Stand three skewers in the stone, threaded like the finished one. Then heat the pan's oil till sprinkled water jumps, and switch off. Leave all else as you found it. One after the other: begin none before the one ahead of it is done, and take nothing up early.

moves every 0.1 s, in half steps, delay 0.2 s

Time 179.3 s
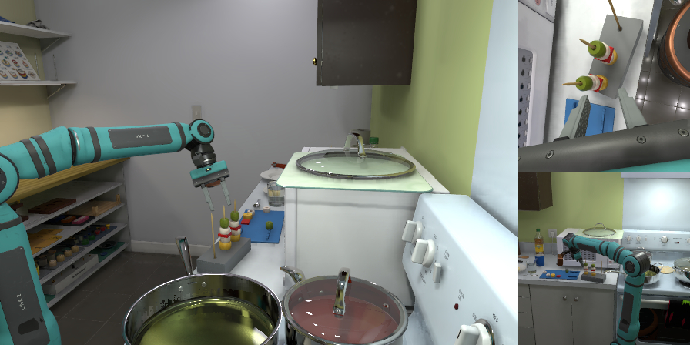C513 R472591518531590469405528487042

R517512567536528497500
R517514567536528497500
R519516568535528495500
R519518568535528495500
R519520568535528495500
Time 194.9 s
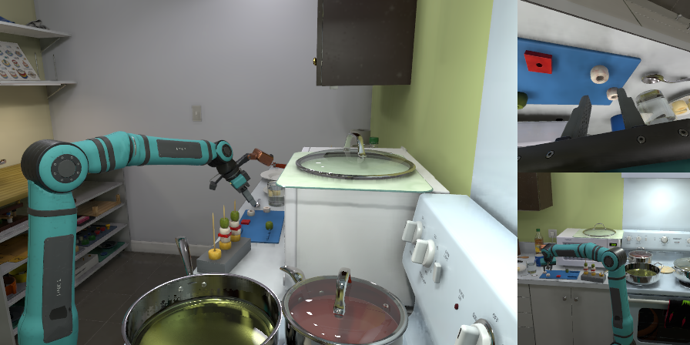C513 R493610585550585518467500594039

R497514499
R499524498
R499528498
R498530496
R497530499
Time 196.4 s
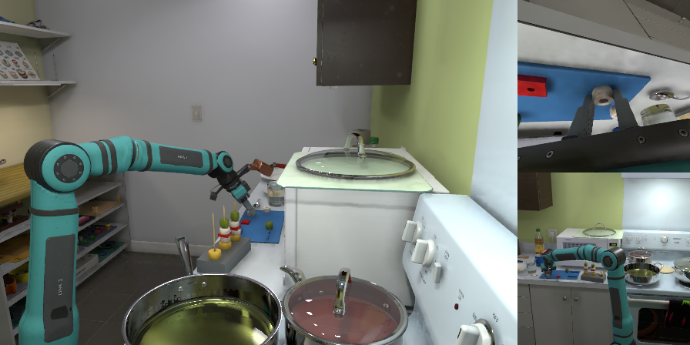C513 R493620585550585518467500594028

hold
R497484499
R497470497
R496444491
R493428479
R489420450
R482420425
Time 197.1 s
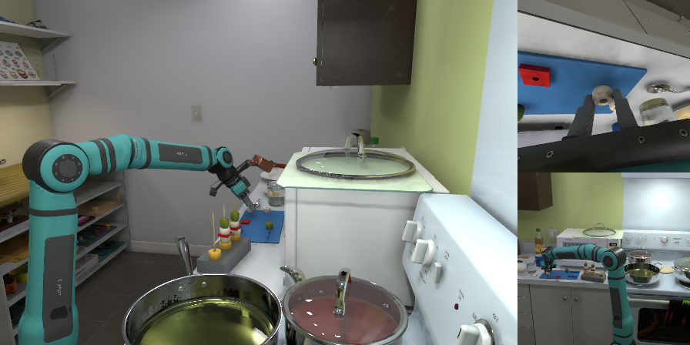C513 R492613583550585518467500594028

R479424402
R474426393
R475430391
R475430389
R475434389
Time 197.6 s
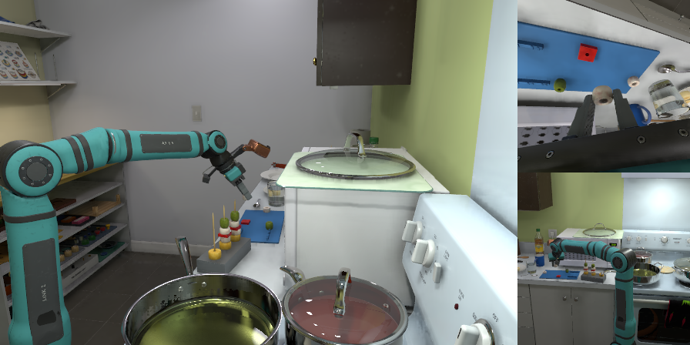C513 R488596564550585518467500594028

R474436387
R472442383
R471448381
R472456379
R472462377
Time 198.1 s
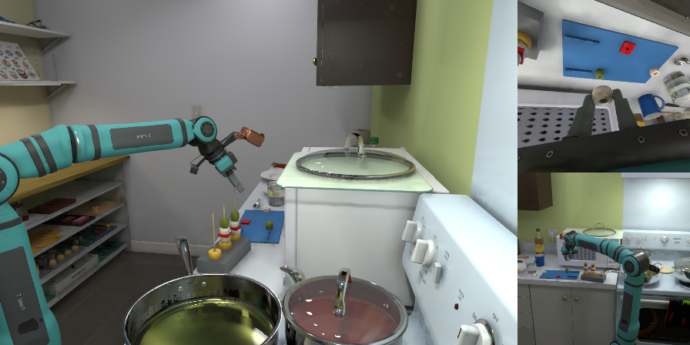C513 R483583538550585518466500594028

R473470374
R470474373
R470480373
R471482375
R472486379
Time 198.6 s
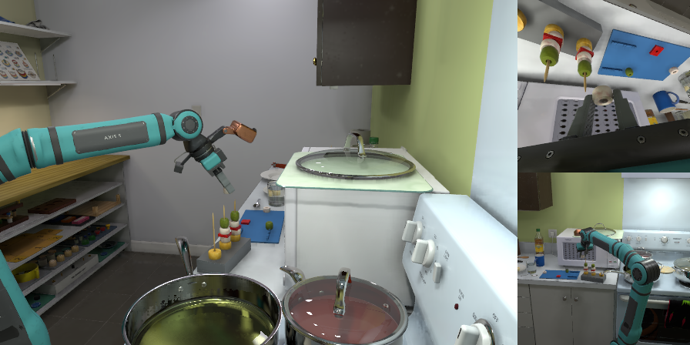C513 R477576510550585518466499594028

R474490387
R477494399
R480498415
R484500435
R489502455
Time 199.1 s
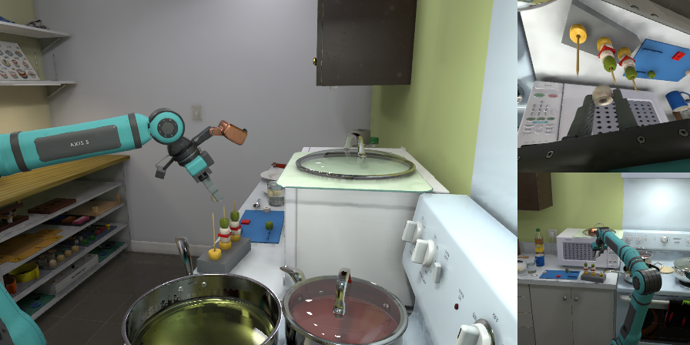C513 R472575486550585519466499594028

R493502475
hold
hold
hold
hold
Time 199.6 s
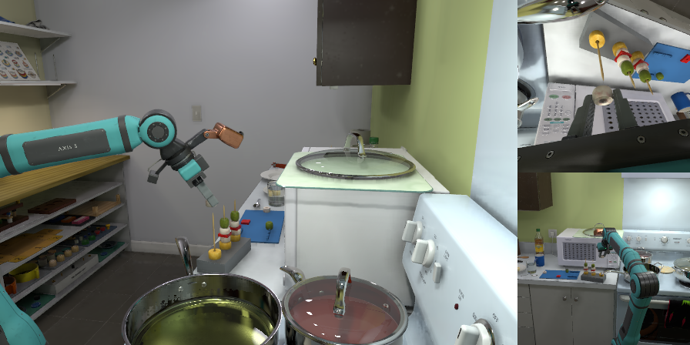C513 R470575480550585518467500594028

hold
hold
R499500503
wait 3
R499508503
R501516506
R501524506
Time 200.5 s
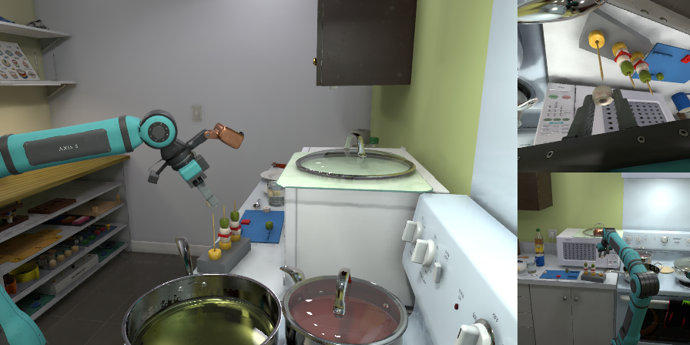C513 R471576480550585518467500594028

R502522505
R501522502
R498524501
R498532501
R498542501
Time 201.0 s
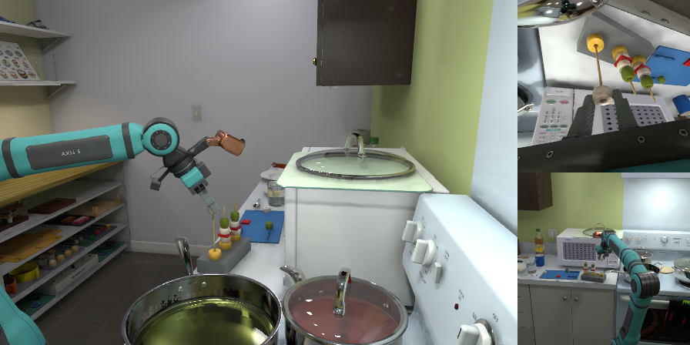C513 R471581481550585518467500594028

R498556501
R497566499
R496572500
R498572501
R498566501
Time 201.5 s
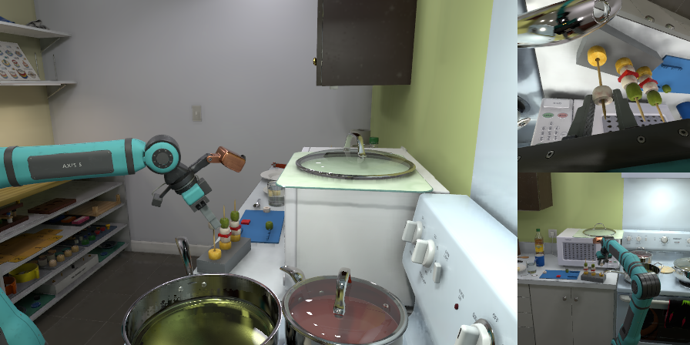C513 R471594481550585518467500594028

R498558501
R497542499
R498528501
hold
R498504501
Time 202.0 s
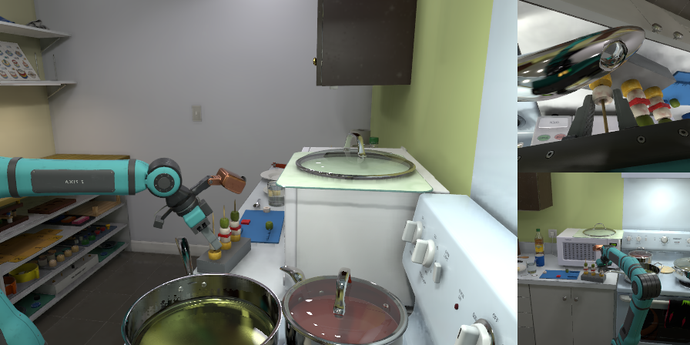C513 R471607481550585518467500594028

hold
hold
R498498501500500500508
hold
hold
hold
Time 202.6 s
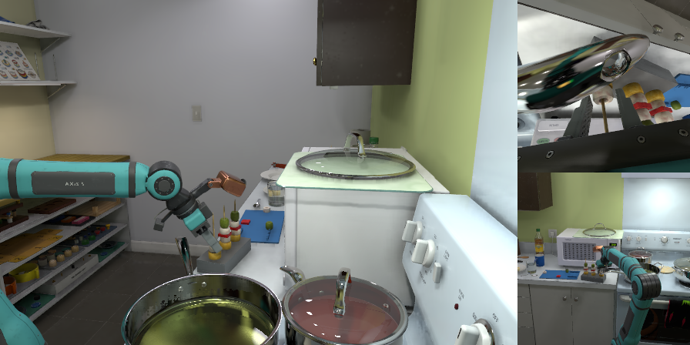C513 R471607481550585518467500594036

R497492499
R497480499
R497458499
R500432500
R500408500
R500390500
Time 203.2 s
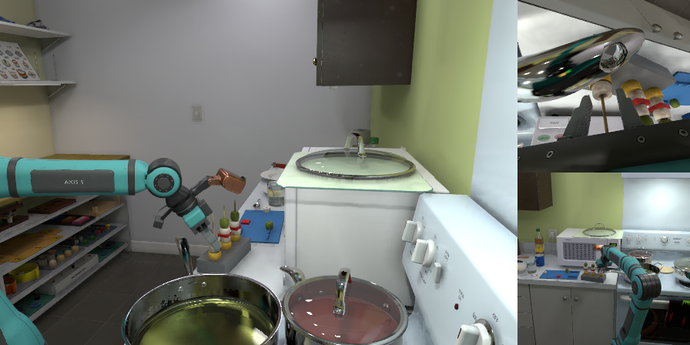C513 R471603481550585518467500594036

R498384505
R500384515499504498500
R507408541499508498500
R517442573501514497500
R523476601501518497500
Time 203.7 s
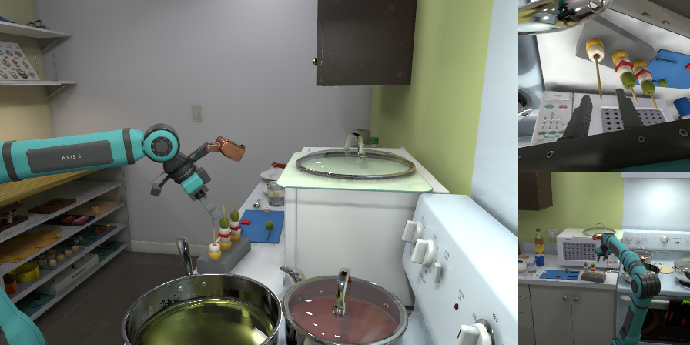C513 R471579483550585517468500595036

R526490618500522496500
R525498625500524496500
R526504627502524495500
R525516625502524495500
R523528621502522495500
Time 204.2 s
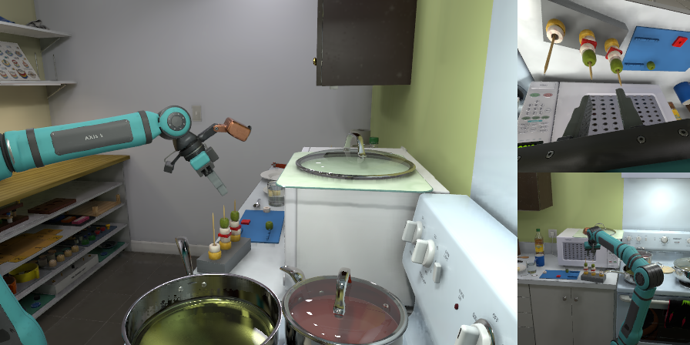C513 R476574503554584510481501598036

R521542616500522496500
R520556609500520496500
R519568603500520496500
R519576597500518496500
R518582595501518497500
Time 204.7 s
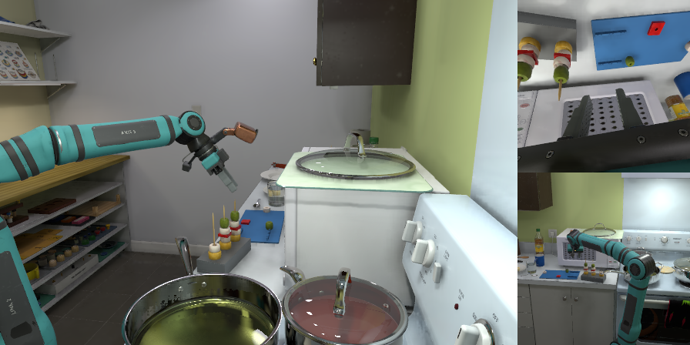C513 R482583532558581499501501600036

R517584593501516497500
R518582590501516497500
R515576583500516496500
R514564570501514497500
R507546551501510497500
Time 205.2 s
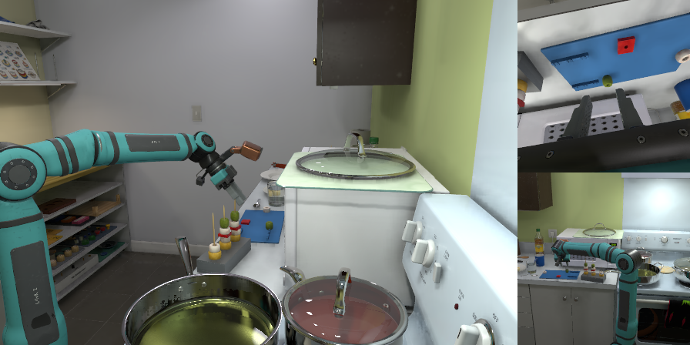C513 R486601554560580491515501599036

R505526531502506499500
hold
R499500503
hold
hold
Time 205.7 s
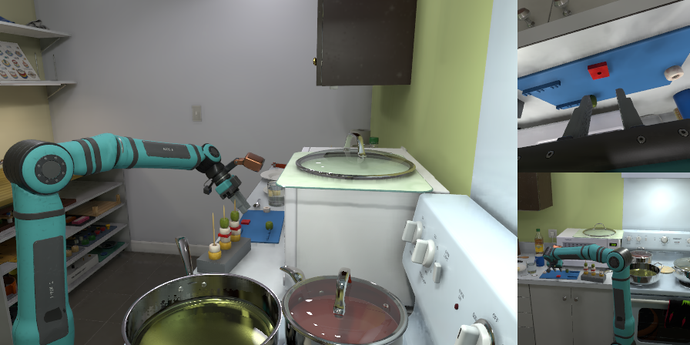C513 R488610563560579487521500598036

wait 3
R498496496
hold
hold
R497496497
hold
hold
R497510499
R497522499
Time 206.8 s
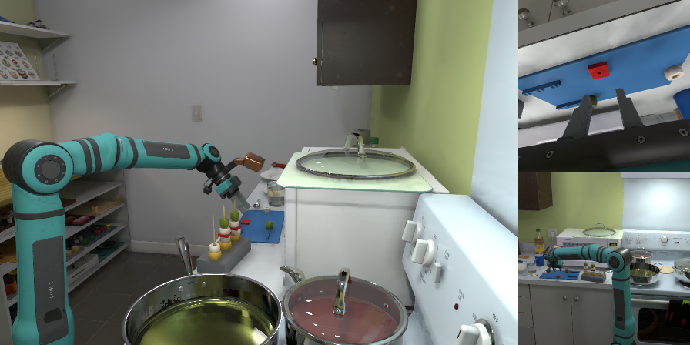C513 R488610563560579487521500598036

R497538499
R499544498
R499540498
R499530498
hold
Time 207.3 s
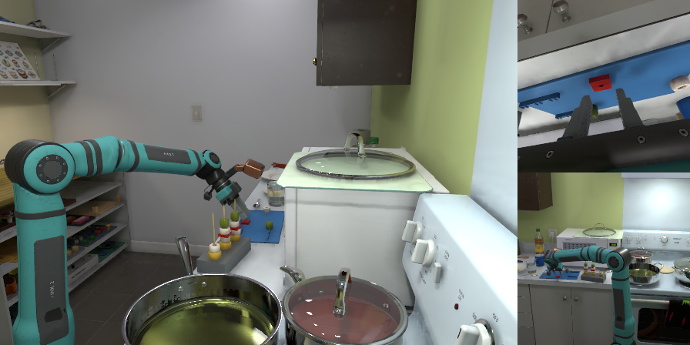C513 R488617563560579487521500598036

R497504499500498500500
R497498499
hold
hold
R499496498500500500490
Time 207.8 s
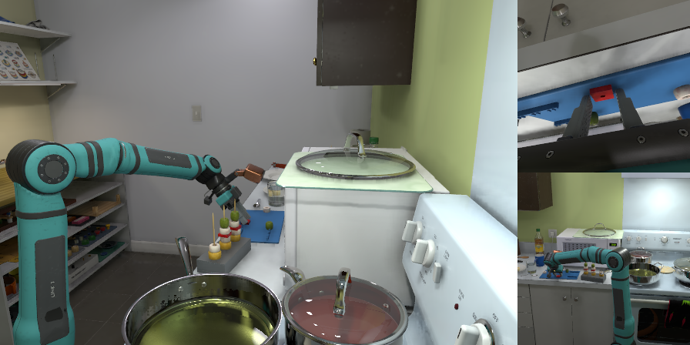C513 R488620563560579488520500598036

hold
hold
R497498499
hold
hold
hold
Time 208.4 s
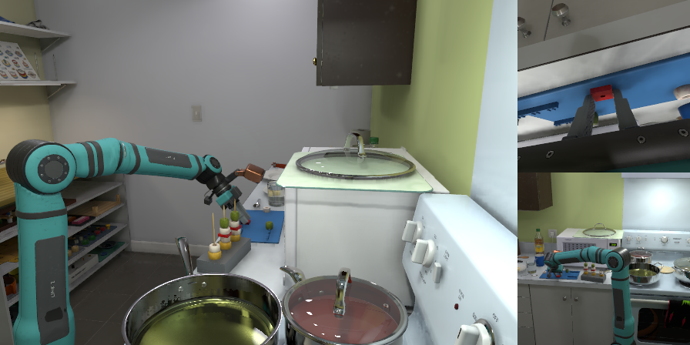C513 R488620563560579488520500598028

R497484499500500500493
R498468496
R496444491
R495426478502502499500
R488414453502504499500
R483410427
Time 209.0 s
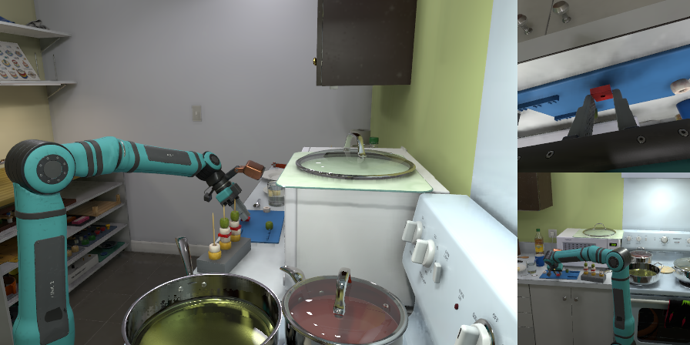C513 R488614562560579488520500598027

R478412407499506498500
R479412398499506498500
R478414396497508499500
R476418392498508501500
R475424389500508500500
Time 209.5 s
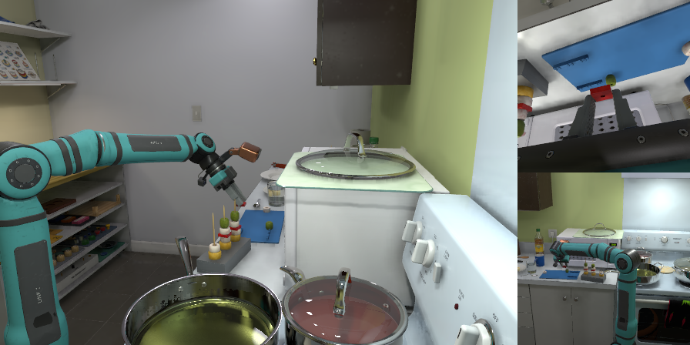C513 R484595545560579486524499597027

R473432385500508500500
R472442379500506500500
R472454377500508500500
R472464372499508498500
R471472371497508499500
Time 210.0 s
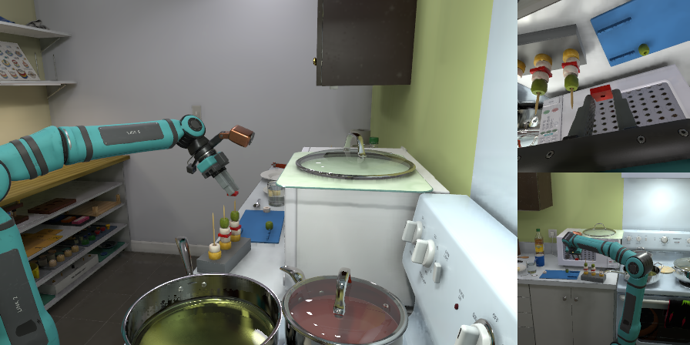C513 R479580520559579483529499596027

R470478373497508499500
R471484381498508501500
R475490395
R481496412
R483500433
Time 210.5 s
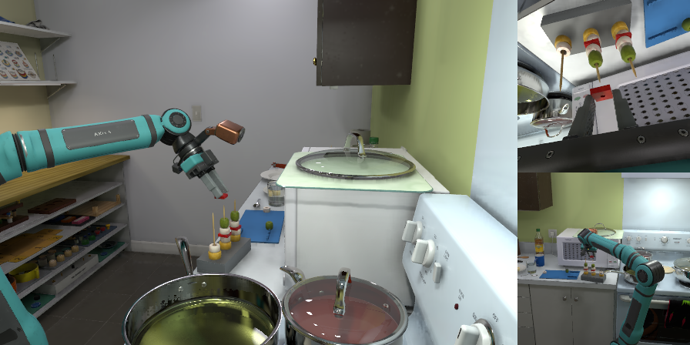C513 R473575492558579479534500594027

R488502453
R491500475
R497500488
hold
R498498501
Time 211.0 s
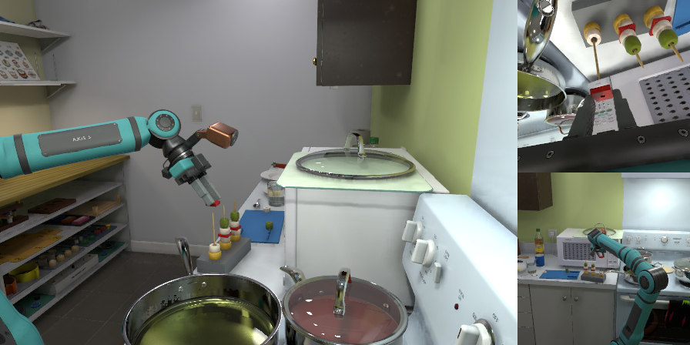C513 R471575480557579479535500594027

hold
hold
R498504501500500496500
R498510501501500493500
R498516501500500489500
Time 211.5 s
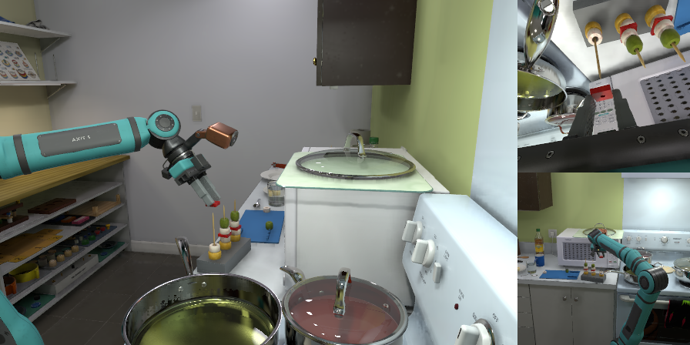C513 R471575480557579478535500594027

R496518502501500488500
R498520501500500491500
R498520501
R500520500
R498518501
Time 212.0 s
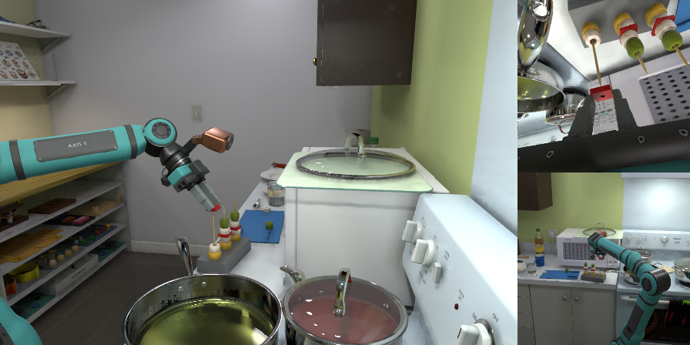C513 R471579480563575479535497594027

R498518501
R498516501
R500516500
hold
hold
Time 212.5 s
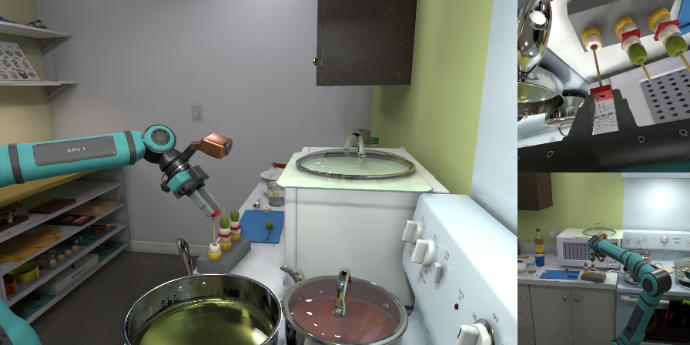C513 R471582480564574479535497594027

hold
R500508500501500502510
hold
hold
hold
R498490501
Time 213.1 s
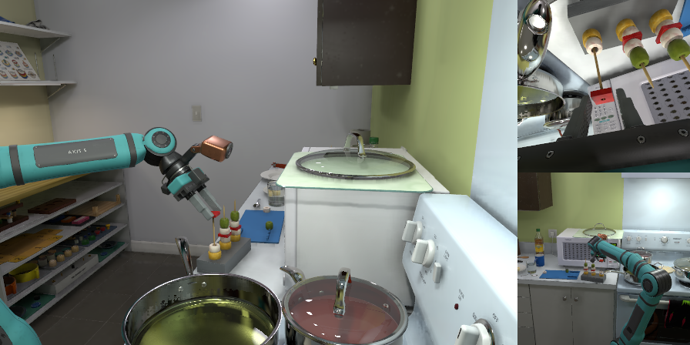C513 R471584480563575479535497594037

R498480501
R498470501500500504500
R498468501502500510500
R498476501506500519500
R496488502510500528500
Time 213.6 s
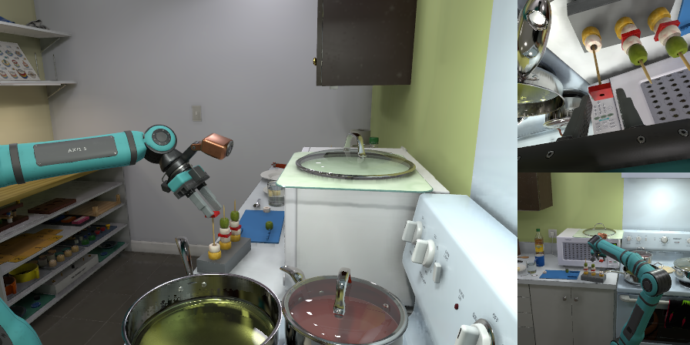C513 R471581480562576479535498594037

R495498502512500536500
R495502502513500540500
R496502502513500540500
R496502502513500540500
R495502502513500540500
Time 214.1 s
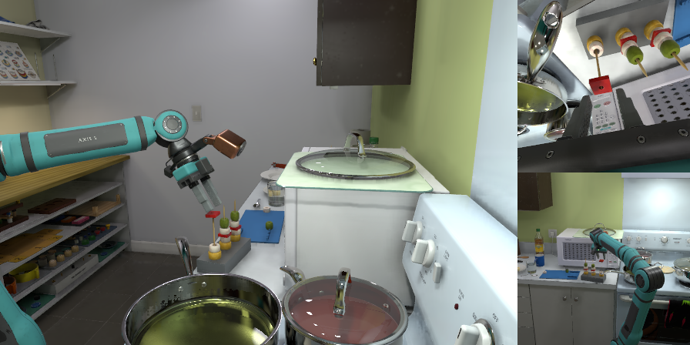C513 R470579480542590486535498594037

R495502502513498540500
R494500501513500538500
R494498501512500536500
R494498501510500528500
R496498500507500521500
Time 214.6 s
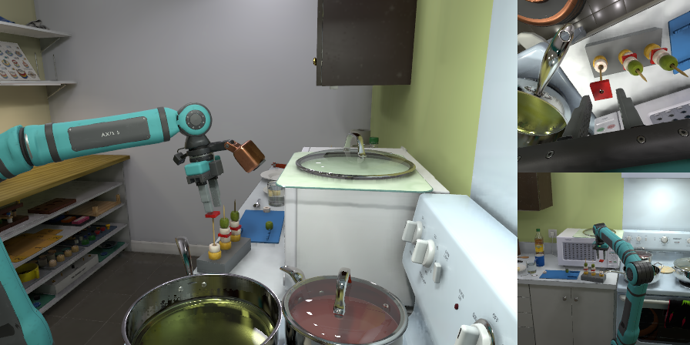C513 R470580481513599496535499594037

R496498500503500512500
hold
R498498501501500502500
hold
hold
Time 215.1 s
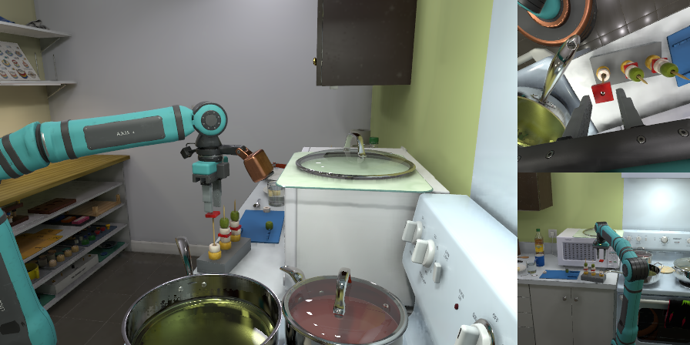C513 R469580481500600500535500594037

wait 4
R496498502
hold
hold
hold
R499498498500500500475
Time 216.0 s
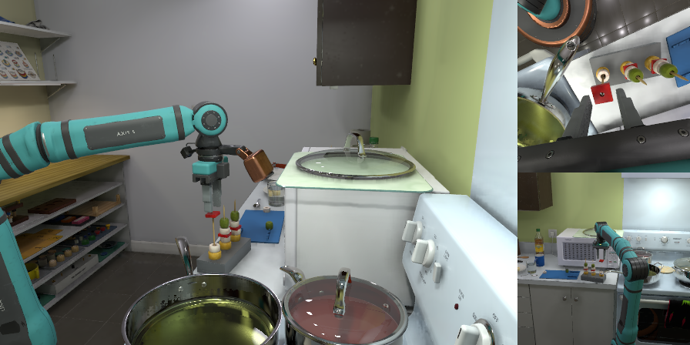C513 R469580481500600500535500594037

hold
hold
hold
R497500499
R497504497
R496510495
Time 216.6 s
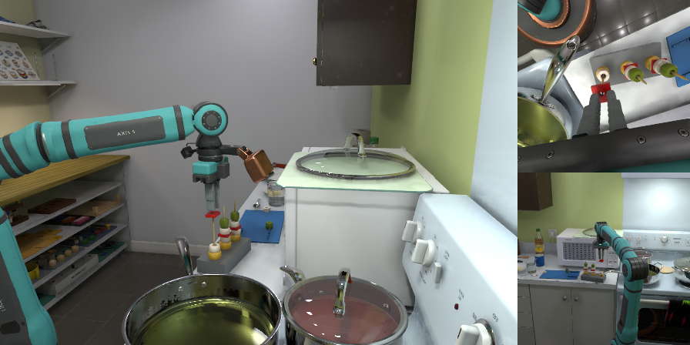C513 R469580481500600500535500594012

R496516495
R497522497
R497528499
R498534501
R501550502
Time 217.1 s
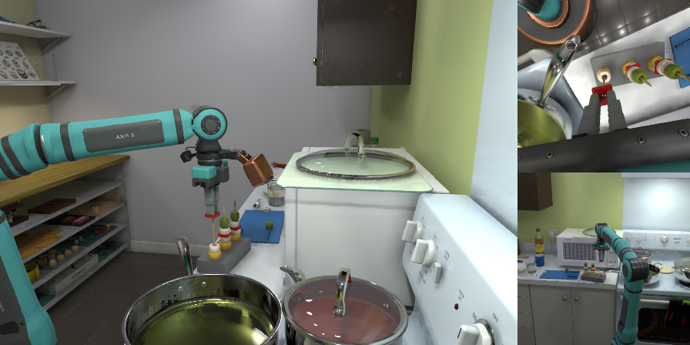C513 R469583480500600500535500594012

R501560502
R498566501
R498566501
R498566501
R498564501
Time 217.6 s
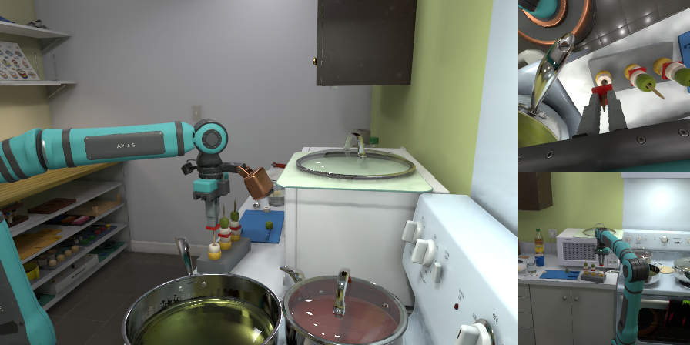C513 R469593480500600500535500594012

R498552501
R498540501
hold
R498516501
hold
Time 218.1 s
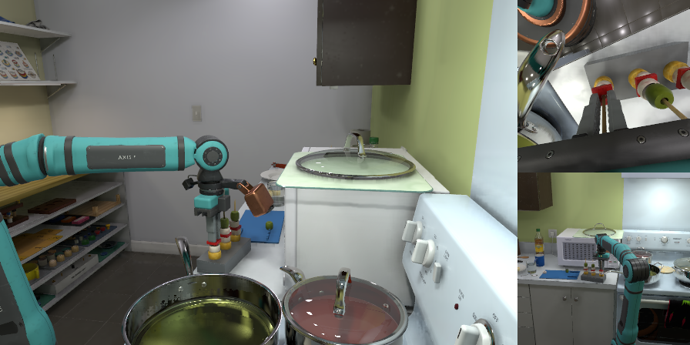C513 R469602480500600500535500594012

hold
hold
R498514501
R498518501
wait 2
R498512501
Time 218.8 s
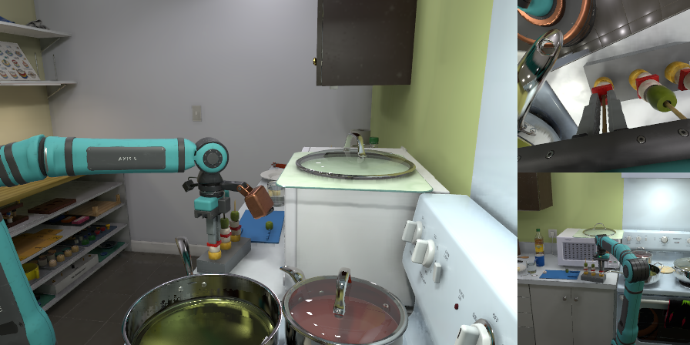C513 R469603480500600500535500594012

hold
hold
R498506501500500500524
R498500501
R498494501
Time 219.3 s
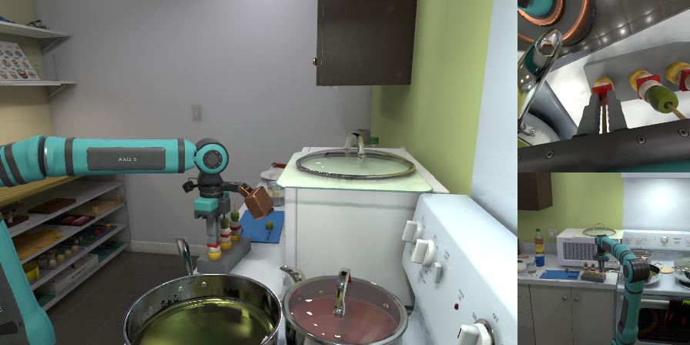C513 R469603480500600500535500594018

R497480499
R497454499
R497424499
R498400501
R500388504
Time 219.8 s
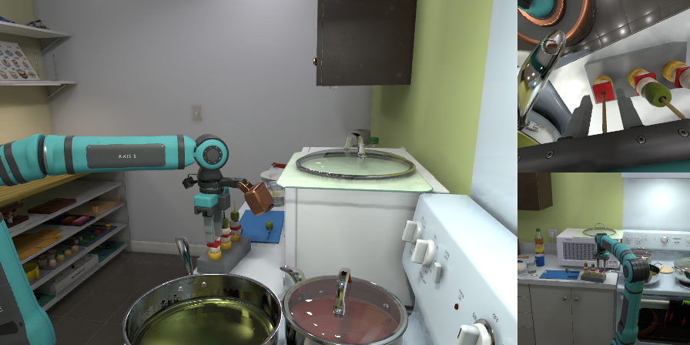C513 R469597480500600500535500594036

R507400525498500496500
R516424552497500493500
R528460584494500487500
R536488606495500483500
R540504620494500481500
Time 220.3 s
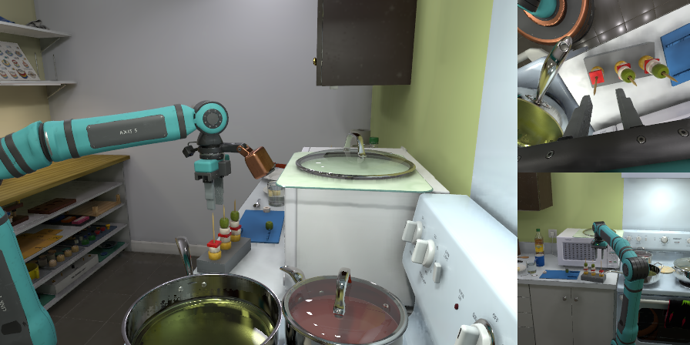C513 R472578488504600498535500594036

R540510625493500479500
R540512625493500479500
R539514623494500481500
R540516620494500481500
R540520620494500481500
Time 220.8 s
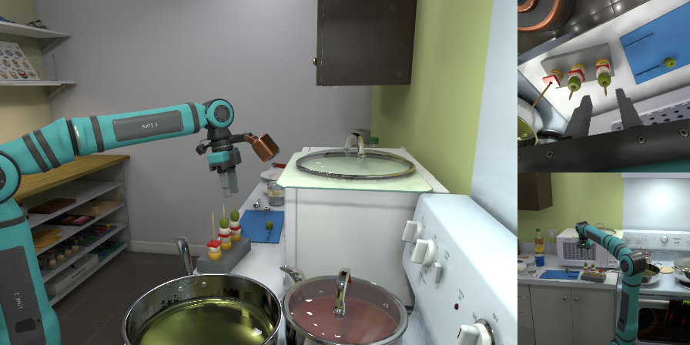C513 R480580513518598493535501594036

R540526620496500480500
R539532618496498480500
R538534615496498480500
R537538613494500481500
R537544613495500483500
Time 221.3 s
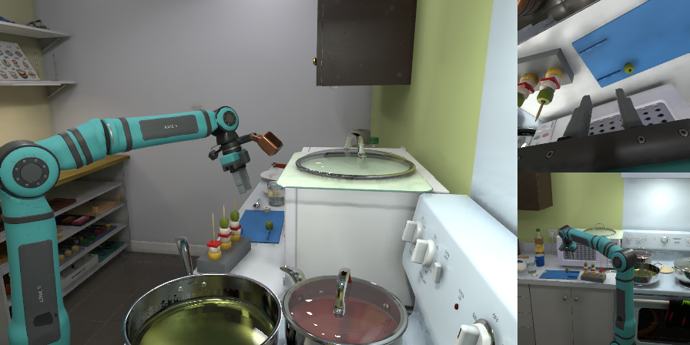C513 R491586542533593487535500594036

R536548611495500483500
R538550610495500483500
R534552607494500481500
R535552609494500481500
R534552607494498481500
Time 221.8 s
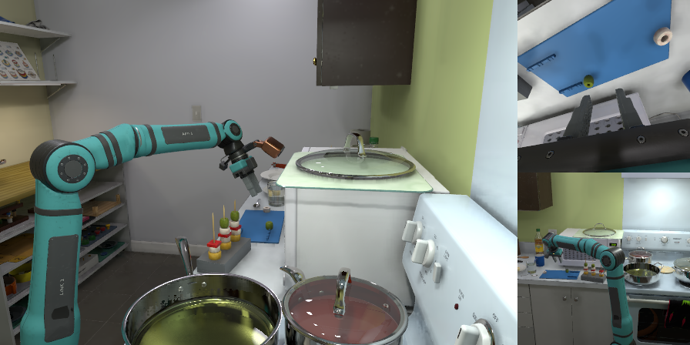C513 R499597568546587482536501593036

R533548599495500483500
R529544590496500486500
R521532567497500488500
R513520544
R507508521
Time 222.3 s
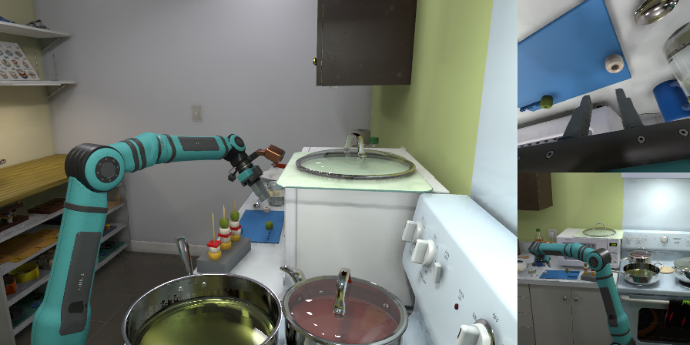C513 R506609590556580478536501593036

hold
hold
R497496497
hold
hold
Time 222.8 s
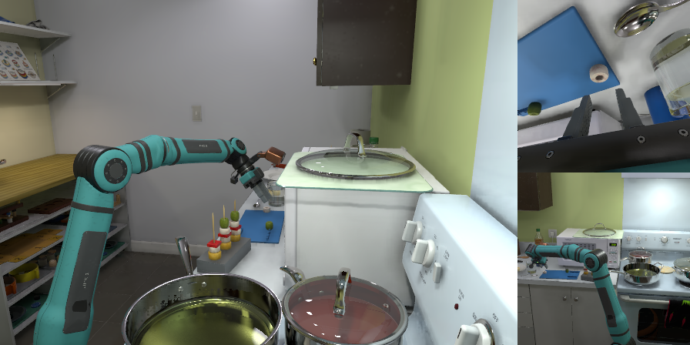C513 R508610593557579478535500594036

hold
hold
R498496496
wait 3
R497508499
R497522499
R497538499
